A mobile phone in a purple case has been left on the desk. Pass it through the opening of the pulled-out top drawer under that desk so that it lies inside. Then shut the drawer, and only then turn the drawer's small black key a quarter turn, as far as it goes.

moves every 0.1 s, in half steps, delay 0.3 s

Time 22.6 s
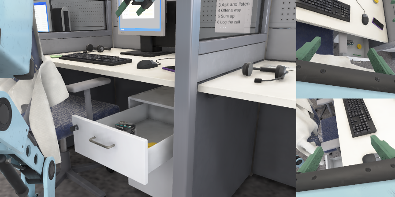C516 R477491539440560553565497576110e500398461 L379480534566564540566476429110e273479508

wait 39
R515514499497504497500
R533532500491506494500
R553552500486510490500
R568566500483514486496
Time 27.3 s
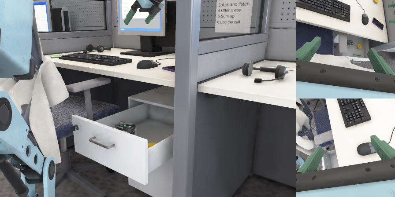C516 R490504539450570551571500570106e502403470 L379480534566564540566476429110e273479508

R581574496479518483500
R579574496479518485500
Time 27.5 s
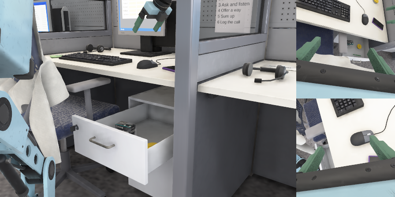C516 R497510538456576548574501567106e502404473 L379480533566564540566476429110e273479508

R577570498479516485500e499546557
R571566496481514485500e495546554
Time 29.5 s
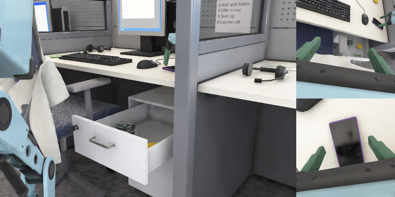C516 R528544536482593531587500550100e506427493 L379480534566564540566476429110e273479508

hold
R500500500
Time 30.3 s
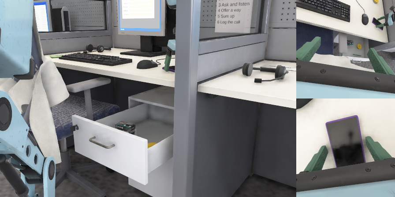C516 R527549537482593531586500550081e507432493 L379480534566564540566476429110e273479508

R500498500500500500490
R496486499500500500490
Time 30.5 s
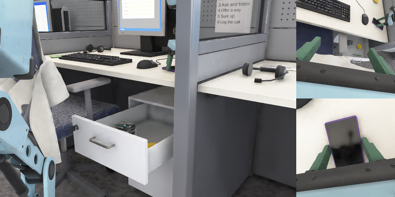C516 R527549537482593531586500550071e507432493 L379480534566564540566476429110e273479508

R490468500
R474456496e481452502
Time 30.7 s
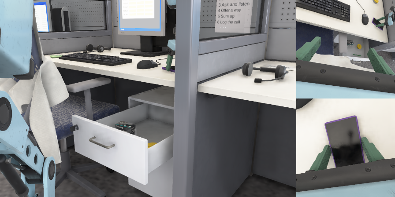C516 R527549537482593531586500550071e507432493 L379480534566564540566476429110e273479508

R461452493
R461458493
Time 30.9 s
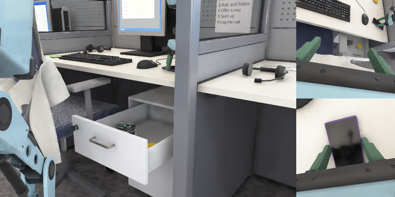C516 R527547537482593531586500550071e506429493 L379480534566564539566476429110e273479508

R468470495
R484486496
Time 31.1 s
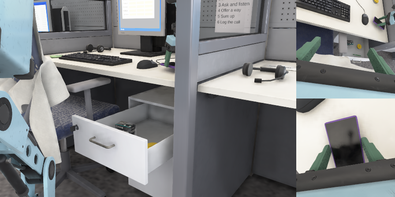C516 R524543537482593531586500550071e505426493 L379480534566564539566476429110e273479508

R494496499
hold
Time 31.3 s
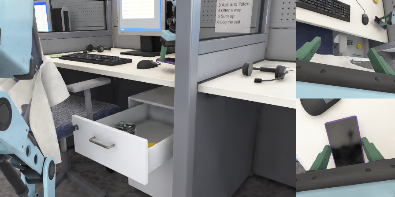C516 R520538536482593531586499550071e503420492 L379480534566564539566476429110e273479508

R500498500
hold
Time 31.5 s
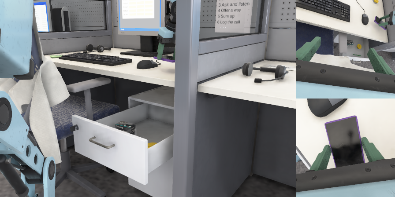C516 R518537536482593531586500550071e502418491 L379480534566564540566476429110e273479508

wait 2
R500492500e509496488 L500492500e498488500
R500478502e519486470 L500478500e494466499
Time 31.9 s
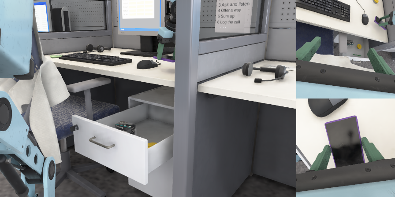C516 R518537536482593531586500550071e502417491 L379480534566564540566476429110e273479508

R500462502e523474462 L500462500502500500500e491444496
R500450502502502500500e519464461 L500450500e491432494
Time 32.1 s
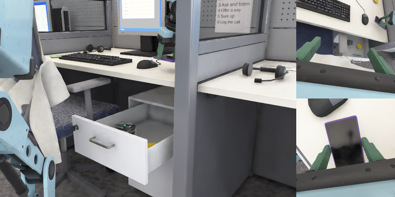C516 R518536536482593531586500550071e502417491 L379480534566564539566476429110e273479508

R500442502e515458462 L498440500502500500500e492426492
R500450500e513462472 L499448498e493434488
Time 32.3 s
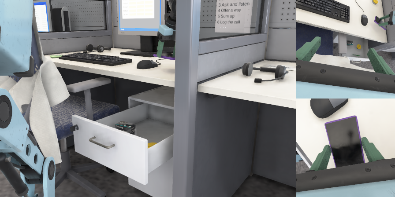C516 R518532536482593531586500550071e505414486 L379475534566564540566476429110e272472508

R500454500500500500500e511464478 L500454498e493440484
R500454500e511464478 L500456500500500500500e494440482
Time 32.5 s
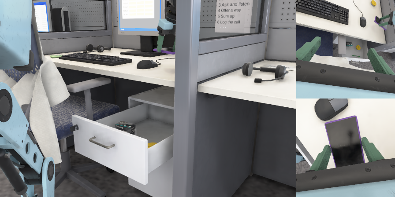C516 R517527536482593532587499550071e506412484 L379470534566563540566477429110e272468507

R500454500502500500500e509466478 L500456500e494438480
R500454500e509466478 L498454500e495436478
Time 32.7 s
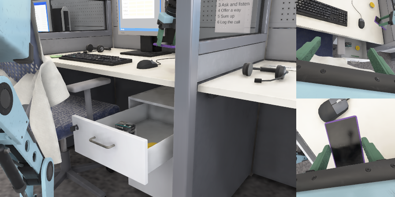C516 R517521536482593532587500550071e508407480 L379465533566563540566477428110e271460506

R500458498e509472478 L498458500e493440476
R501464496498500500500e509476478 L500466500e496444474
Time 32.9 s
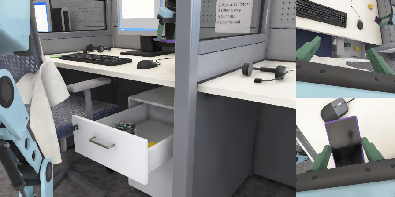C516 R517516537482593533587499550071e509403478 L379459533566563541566477428110e270453504

R499474496e511486480 L500476500e497452470
R499490496496500499500e510500484 L500494502498500500500e497466470
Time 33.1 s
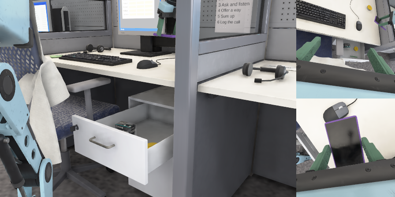C516 R518511537482592534587499550071e510400475 L378454533566563541566477428110e270446502

R501504494496500499500e508508492 L499506504496500499500
Re504508499
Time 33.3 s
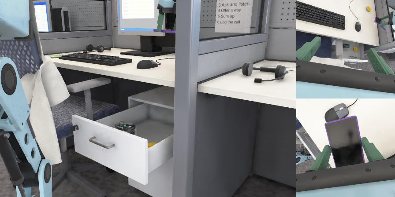C516 R517507536482593533587499550071e512396471 L379450533566563540566477428110e269437498

hold
hold
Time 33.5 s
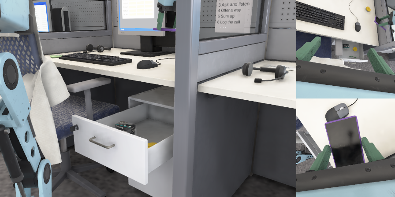C516 R517506536482593532587500550071e512396471 L379450533566564540566477428110e269435496

hold
hold
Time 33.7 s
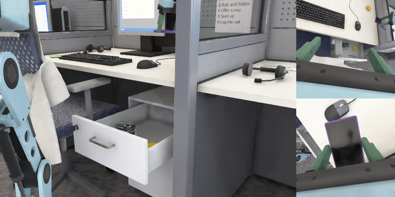C516 R518508535482593531587500550071e513398471 L379452534566564539566475429110e269436495

hold
hold
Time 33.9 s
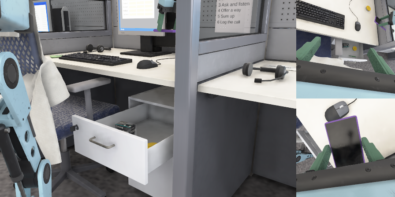C516 R518508535482593531587500550071e513398470 L379451534566564539566476429110e269435495

hold
hold
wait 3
